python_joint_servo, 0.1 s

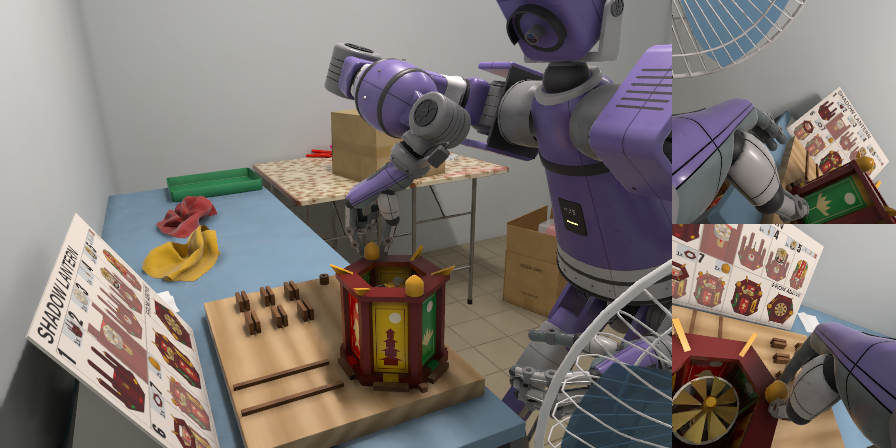R joints 135 18 -103 120 -106 100 -48, 442 -23 194, 0 0 -100, 85 -53 0, 10, tips 14 29 125, 16 63 125, 7 45 70, -10 42 61. L joints -22 13 26 134 100 -28 18, 340 229 113, 56 -82 -7, -81 -57 11, 70, tips 15 -4 124, 21 -89 126, 4 -89 125, -12 -90 122. Torso joints 422. Base. Camera 751 644 486, -33 -89 -32, -93 37 -5
right.servo_j([2.365, 0.310, -1.800, 2.096, -1.845, 1.747, -0.845])
right.gripper.move(0.010)
right.move_thumb(0.014, 0.029, 0.125)
right.move_index(0.016, 0.063, 0.125)
right.move_middle(0.007, 0.045, 0.070)
right.move_ring(-0.010, 0.042, 0.061)
left.servo_j([-0.377, 0.231, 0.446, 2.345, 1.744, -0.482, 0.321])
left.gripper.move(0.070)
left.move_thumb(0.015, -0.004, 0.124)
left.move_index(0.021, -0.089, 0.126)
left.move_middle(0.004, -0.089, 0.125)
left.move_ring(-0.012, -0.090, 0.122)
torso.move(0.422)
base.move(0.000, 0.000, 0.000)

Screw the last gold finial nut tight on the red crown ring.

right.servo_j([2.365, 0.308, -1.800, 2.094, -1.845, 1.747, -0.844])
right.gripper.move(0.014)
right.move_thumb(0.017, 0.026, 0.125)
right.move_index(0.015, 0.068, 0.125)
right.move_middle(0.007, 0.045, 0.069)
right.move_ring(-0.010, 0.042, 0.062)
left.move_thumb(0.015, -0.005, 0.124)
